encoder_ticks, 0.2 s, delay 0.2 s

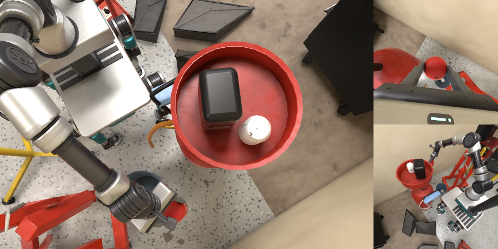R joints 11 47 20 77 -10 38 -14, 709 52 1074, 33 15 -93, 36 -93 -2, 75. Torso joints 329. Camera 624 166 1963, -14 7 -99, 51 86 -1
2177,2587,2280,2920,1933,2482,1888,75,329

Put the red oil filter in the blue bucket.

2184,2662,2218,2985,1935,2355,1941,52,329
